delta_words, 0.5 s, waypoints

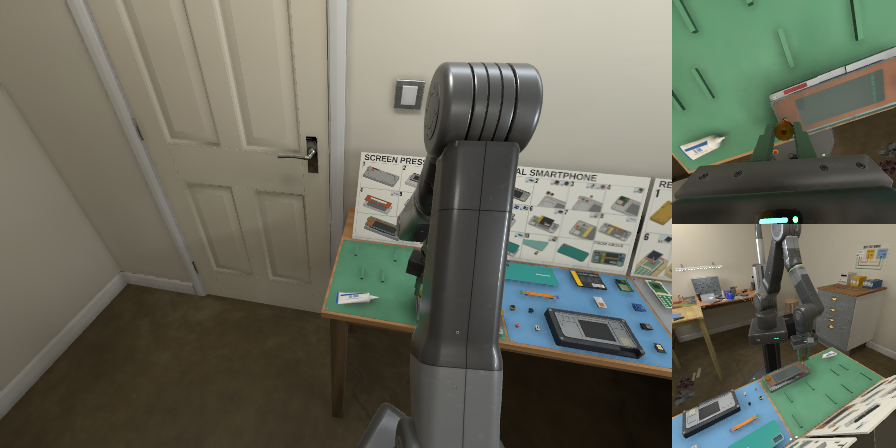R 235 656 523, 0 100 0, 89 0 -45, 26. Base. Camera 726, 0 63 78, 100 0 0

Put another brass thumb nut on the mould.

R right 1 down 3 near 2 ccw 3 close 26 B500500500
